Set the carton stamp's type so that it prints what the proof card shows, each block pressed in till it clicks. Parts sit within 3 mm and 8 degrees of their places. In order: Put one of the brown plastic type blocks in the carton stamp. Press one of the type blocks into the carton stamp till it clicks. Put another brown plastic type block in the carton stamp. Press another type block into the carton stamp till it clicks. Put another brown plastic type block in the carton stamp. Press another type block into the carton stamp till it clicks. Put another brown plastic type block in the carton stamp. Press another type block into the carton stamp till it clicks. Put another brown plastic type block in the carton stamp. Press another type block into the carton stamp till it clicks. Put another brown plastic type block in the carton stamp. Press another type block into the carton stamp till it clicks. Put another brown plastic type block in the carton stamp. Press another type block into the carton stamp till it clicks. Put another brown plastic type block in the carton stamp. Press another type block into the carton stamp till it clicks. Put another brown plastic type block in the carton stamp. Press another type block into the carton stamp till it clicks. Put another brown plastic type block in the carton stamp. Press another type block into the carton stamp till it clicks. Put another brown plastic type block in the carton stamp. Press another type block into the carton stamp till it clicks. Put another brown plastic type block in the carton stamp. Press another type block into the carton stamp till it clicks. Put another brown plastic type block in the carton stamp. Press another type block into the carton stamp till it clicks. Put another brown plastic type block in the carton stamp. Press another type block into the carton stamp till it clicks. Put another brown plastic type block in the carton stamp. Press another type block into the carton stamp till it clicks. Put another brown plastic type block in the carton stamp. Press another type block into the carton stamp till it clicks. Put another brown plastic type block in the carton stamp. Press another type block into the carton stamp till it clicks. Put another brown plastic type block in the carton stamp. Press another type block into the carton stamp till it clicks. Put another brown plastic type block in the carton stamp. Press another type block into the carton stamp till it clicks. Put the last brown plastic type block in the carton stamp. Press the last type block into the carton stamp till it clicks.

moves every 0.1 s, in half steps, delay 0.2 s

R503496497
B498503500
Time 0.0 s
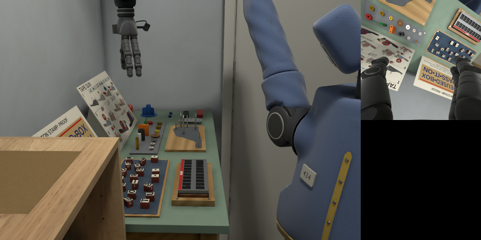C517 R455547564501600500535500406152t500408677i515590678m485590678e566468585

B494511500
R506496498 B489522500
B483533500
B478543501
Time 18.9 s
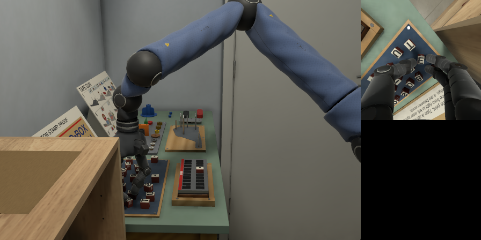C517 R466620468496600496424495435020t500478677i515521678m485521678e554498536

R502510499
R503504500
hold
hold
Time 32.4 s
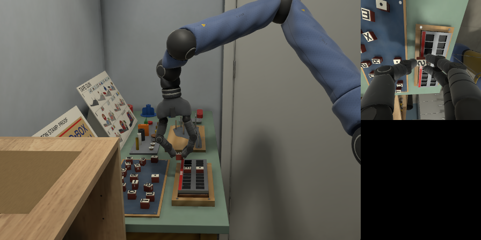C517 R506607511511599493599488497017t500480676i515520678m485518678e595495565

R546506492496500493500
R529508497
R514506498497500497500
R507502499497500497500
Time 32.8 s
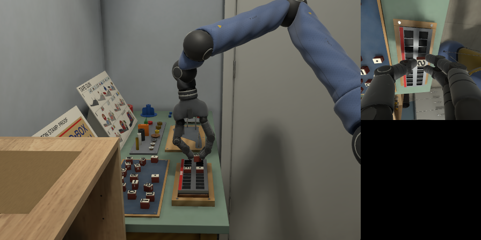C517 R516608510515598491599485497017t500480676i515520678m485518678e600497569

hold
R502498499
hold
hold
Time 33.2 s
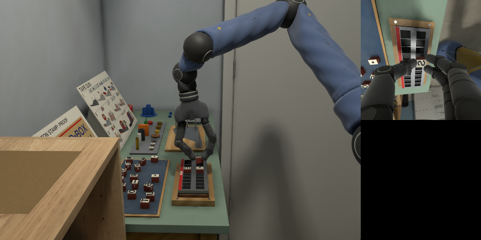C517 R517609510516598489599483498017t500480676i515520678m485518678e600498570

hold
R503500495503506497500
R502502493505512496500
R502506496
R503506497
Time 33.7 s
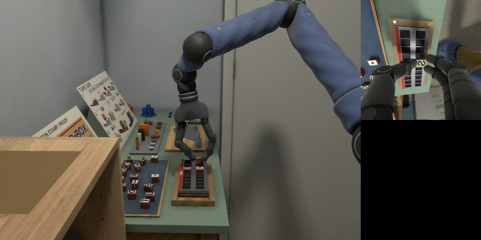C517 R517610509518598491598482493017t500480676i515520678m485518678e598498569

R504512499
R502516499
R502516499
R502510499
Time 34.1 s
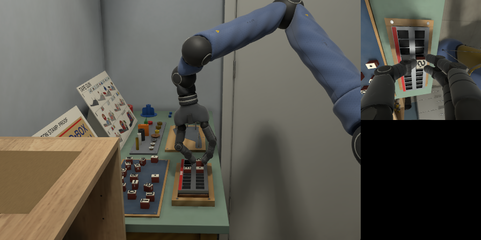C517 R517613509518598491598481492017t500480676i515520678m485518678e597499570

R501504502
R498500504
hold
R502500499
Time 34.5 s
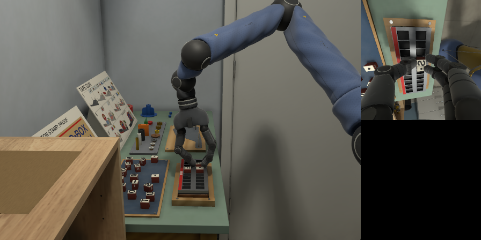C517 R516615510518598490598481492017t500480676i515520678m485518678e596500570

hold
R502500499
hold
hold
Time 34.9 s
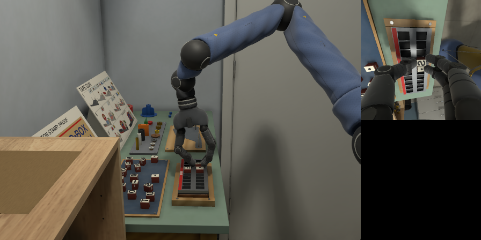C517 R516615510518598490598481492017t500480676i515520678m485519678e596500570

R502498499
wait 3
Rt500504499i500496499m500497499
Rt500501500i500499500m500499500
Rt500499500i500501500m500501500
Rt500498500i500503500m500503500
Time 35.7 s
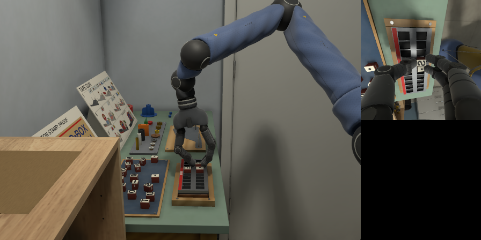C517 R516615510518598490598481492018t500479676i515520678m485519678e596500570

Rt500497500m500503500
hold
hold
Rm500501500
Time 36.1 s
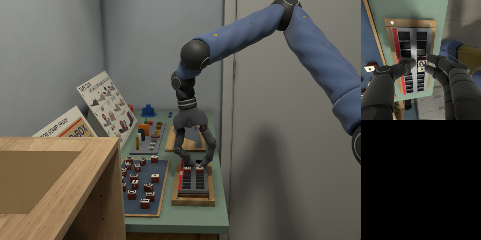C517 R516615510518598490598481492023t500476677i515523678m485521678e596500570

R504492499m500501500
R506482498503498500500m500501500
R510474497507494499500t500499500m500501500
R523474493510492499500
R533482493511492501500m500501500
